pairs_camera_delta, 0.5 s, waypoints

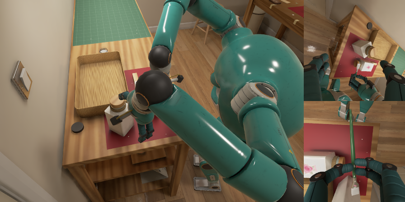R 46 12 814, 8 66 75, 32 69 -64, 2, tips 0 -11 130, 12 8 131, -12 8 131. L -57 48 596, -26 31 92, -49 -86 15, 125, tips 0 72 146, 12 -70 146, -12 -70 146. Base. Camera 1542, 0 -68 -74

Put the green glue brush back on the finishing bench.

R: position x=+3 y=+67 z=+29 rotation rx=-0.3 ry=+3.1 rz=+10.2 grip=-1 thumb thumb_x=+0 thumb_y=+16 thumb_z=-13 index index_x=+0 index_y=-13 index_z=-8 middle middle_x=+0 middle_y=-11 middle_z=-6 | L: position x=+0 y=+0 z=+0 grip=+1 thumb thumb_x=+0 thumb_y=+0 thumb_z=+0 index index_x=+0 index_y=+0 index_z=+0 middle middle_x=+0 middle_y=+0 middle_z=+0
